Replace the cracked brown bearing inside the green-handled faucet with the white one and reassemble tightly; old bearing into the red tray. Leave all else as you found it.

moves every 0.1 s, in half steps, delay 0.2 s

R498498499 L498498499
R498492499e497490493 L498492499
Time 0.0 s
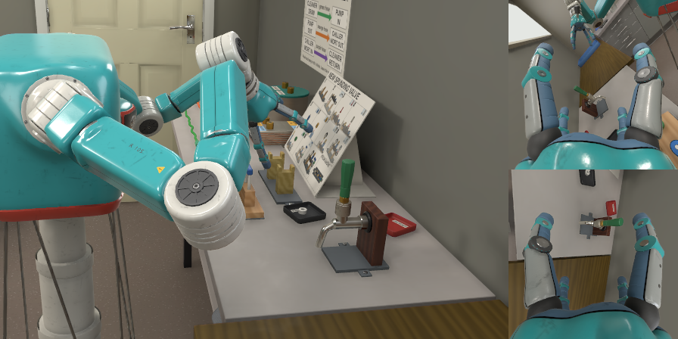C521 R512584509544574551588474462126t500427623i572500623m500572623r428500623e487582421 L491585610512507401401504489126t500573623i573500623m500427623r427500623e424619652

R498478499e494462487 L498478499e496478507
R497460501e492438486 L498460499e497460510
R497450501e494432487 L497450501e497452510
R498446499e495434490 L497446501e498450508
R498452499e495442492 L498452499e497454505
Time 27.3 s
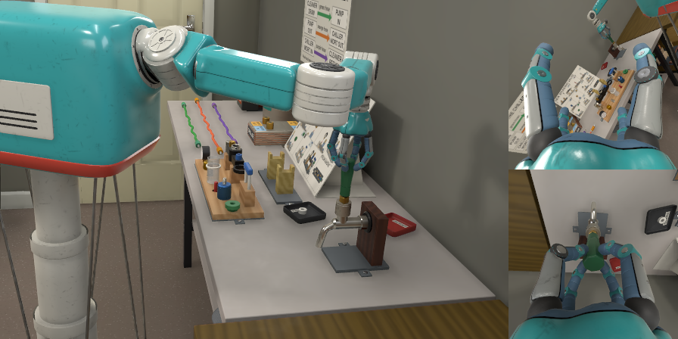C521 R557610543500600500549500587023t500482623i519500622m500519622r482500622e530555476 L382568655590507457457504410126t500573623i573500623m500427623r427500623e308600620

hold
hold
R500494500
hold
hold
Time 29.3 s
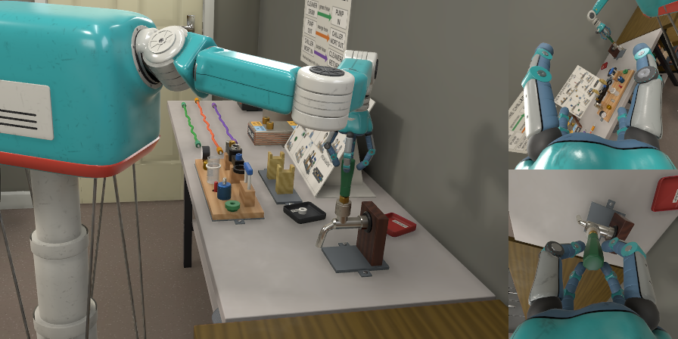C521 R557610543500600500590500457036t500475623i525500623m500525623r475500623e530557476 L382568655590507457457504410126t500573623i573500623m500427623r427500623e308600620

R498498499500600500500
R498498499500602500500
R499498497502602501500
R501498498502604501500e501500503
R500498500501604503500
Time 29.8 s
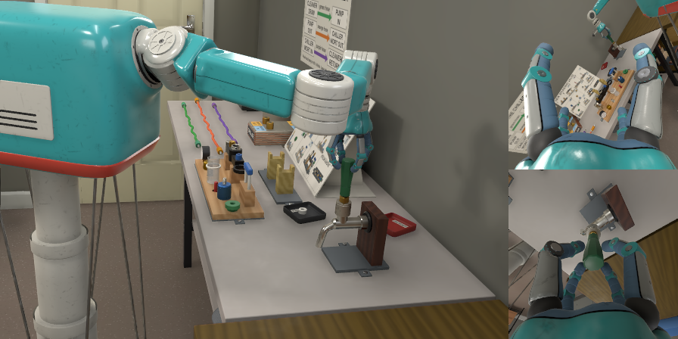C521 R557610543500600500517500401037t500475623i525500623m500525623r475500623e530559476 L382568655590507457457504410126t500573623i573500623m500427623r427500623e308600620

R498498499499602502500
R498498499500602500500
R500496500502600501500
R501496498502602501500
R499498497499604502500
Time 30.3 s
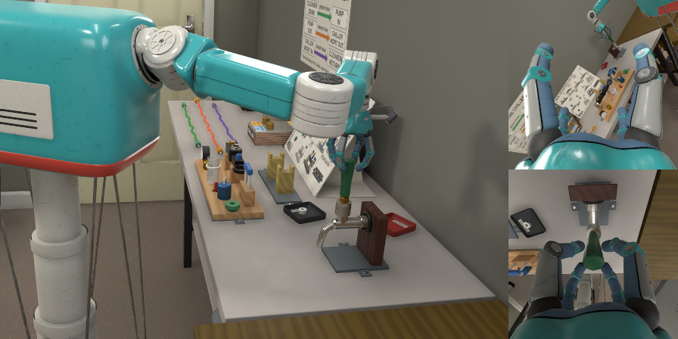C521 R557610543500600500429500430037t500475623i525500623m500525623r475500623e530560476 L382568655590507457457504410126t500573623i573500623m500427623r427500623e308600620

R498498499499604502500
R500498500502602501500
R500498500502602501500
R499498497500602500500
R499498497499602502500e500502500
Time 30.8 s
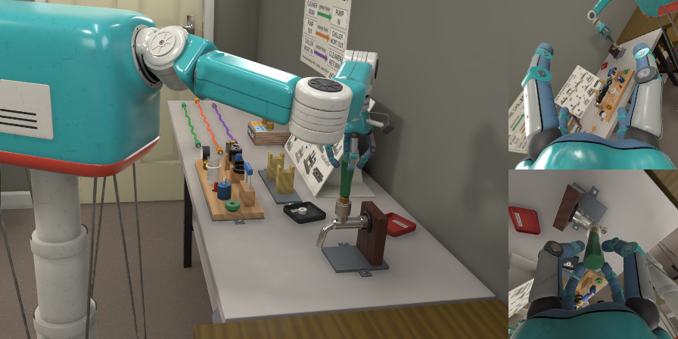C521 R557610543500600500402500519037t500475623i525500623m500525623r475500623e530563477 L382568655590507457457504410126t500573623i573500623m500427623r427500623e308600620

R500498500501600503500
R500496500502602501500
R500498500500602500500
R501498498499600502500
R501498498501586503500
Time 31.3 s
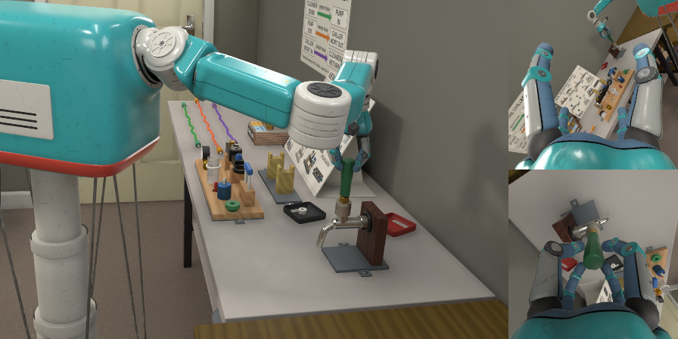C521 R557610543500600500467500595037t500475623i525500623m500525623r475500623e530564477 L382568655590507457457504410126t500573623i573500623m500427623r427500623e308600620

R498498499502566501500
R498498499500536500500
R501496498500512500500
R501496498
hold
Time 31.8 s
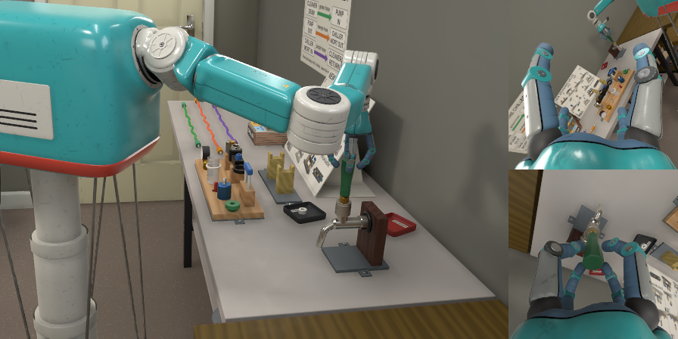C521 R557610543500600500508500600037t500475623i525500623m500525623r475500623e529566477 L382568655590507457457504410126t500573623i573500623m500427623r427500623e308600620

R498498499
hold
R498500499
hold
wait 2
Rt500505500i495500500m500495500r505500500
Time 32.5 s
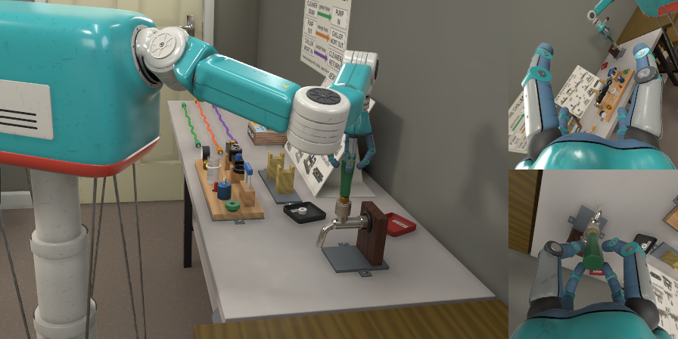C521 R557610543500600500507500600037t500475623i525500623m500525623r475500623e529566477 L382568655590507457457504410126t500573623i573500623m500427623r427500623e308600620

R501498498
Rt500505500i495500500
Rt500505500i495500500m500495500r505500500
Rt500501500i499500500m500495500r505500500
Rt500504498i494500498m500495498r505500498
Rt500512494i482500491m500483491r517500491
R498500499498496499500t500517491i476500486m500477487r523500487
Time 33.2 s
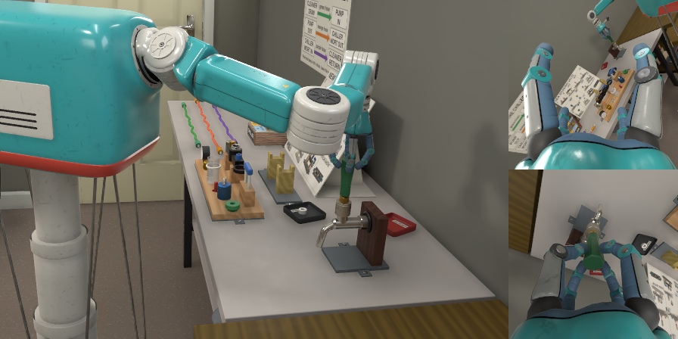C521 R557610543500600500507500600027t500480624i521500624m500520624r480500624e529566477 L382568655590507457457504410126t500573623i573500623m500427623r427500623e308600620

R498498499498474499500i477500487m500478488r521500488
R499498497500448500500
R499496497500424500500i478500488
R498496499501408498500
R498498499501400498500t500516492i477500487m500477487r522500487
